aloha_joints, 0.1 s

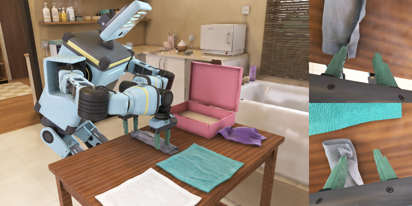R joints 118 48 -97 111 -97 82 -87, 481 -224 770, -1 -1 -100, -49 -87 1, 47. L joints 106 -8 -91 106 74 -96 84, 294 -118 770, -1 0 -100, -49 -87 1, 47. Torso joints 317. Base. Camera 754 -1196 1287, -28 91 -31, 96 29 -3
[1.846, -0.141, -1.586, 1.847, 1.297, -1.672, 1.461, 0.43, 2.062, 0.843, -1.685, 1.944, -1.688, 1.438, -1.514, 0.43, 0.317, 0.000, 0.000, 0.000]

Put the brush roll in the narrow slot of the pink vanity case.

[1.870, -0.129, -1.549, 1.871, 1.329, -1.699, 1.465, 0.59, 2.093, 0.833, -1.672, 1.945, -1.656, 1.464, -1.508, 0.59, 0.316, 0.000, 0.000, 0.000]
